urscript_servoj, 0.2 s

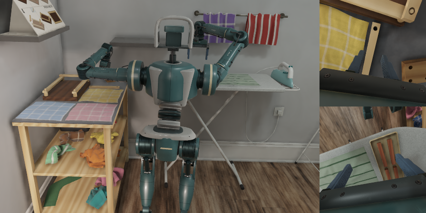R joints 143 35 -111 97 -47 97 -123, 389 -150 251, 0 0 -100, 0 100 0, 110. L joints 66 86 -48 103 -100 113 110, 362 518 85, -3 22 -98, 99 13 -1, 44. Torso joints 244. Base. Camera -1487 -74 660, 92 8 -39, 10 -99 3
servoj([2.5022, 0.6025, -1.9430, 1.6917, -0.8136, 1.6964, -2.1501]) # right
rq_move(0) # right
servoj([1.1488, 1.4939, -0.8366, 1.7960, -1.7493, 1.9735, 1.9230]) # left
rq_move(154) # left
set_torso([0.244])
set_base([0.000, 0.000, 0.0000])

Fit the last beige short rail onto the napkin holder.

servoj([1.1200, 1.5055, -0.8506, 1.8304, -1.7292, 1.9343, 1.9610]) # left
set_base([0.000, 0.000, 0.0001])
